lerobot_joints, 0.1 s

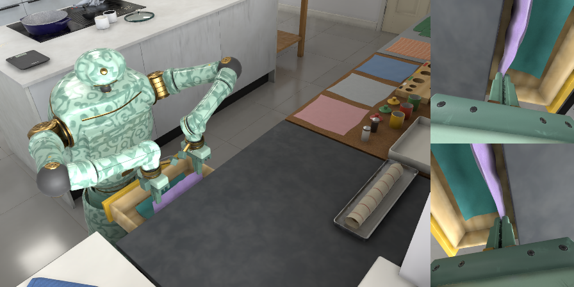R joints 121 24 -104 116 -111 93 -29, 459 -65 806, 0 -1 -100, 100 2 0, 2. L joints 130 36 -114 123 -106 85 -32, 458 135 806, 0 -1 -100, -100 -1 0, 2. Torso joints 143. Base. Camera 1297 -563 1734, -58 55 -60, 72 69 -6
{"right_j1.pos": 121.4, "right_j2.pos": 24.4, "right_j3.pos": -103.9, "right_j4.pos": 116.0, "right_j5.pos": -111.2, "right_j6.pos": 92.9, "right_j7.pos": -29.2, "right_grip.pos": 2, "left_j1.pos": 129.7, "left_j2.pos": 36.3, "left_j3.pos": -113.9, "left_j4.pos": 123.3, "left_j5.pos": -106.3, "left_j6.pos": 84.6, "left_j7.pos": -31.5, "left_grip.pos": 2, "t1.pos": 143.1, "forward.pos": 0.0, "left.pos": 0.0, "turn_left.pos": 0.0}

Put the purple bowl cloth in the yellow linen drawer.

{"right_j1.pos": 120.2, "right_j2.pos": 24.3, "right_j3.pos": -104.6, "right_j4.pos": 116.7, "right_j5.pos": -112.6, "right_j6.pos": 91.9, "right_j7.pos": -27.7, "right_grip.pos": 0, "left_j1.pos": 128.3, "left_j2.pos": 36.3, "left_j3.pos": -114.7, "left_j4.pos": 124.1, "left_j5.pos": -108.1, "left_j6.pos": 83.5, "left_j7.pos": -29.8, "left_grip.pos": 0, "t1.pos": 143.2, "forward.pos": 0.0, "left.pos": 0.0, "turn_left.pos": 0.0}
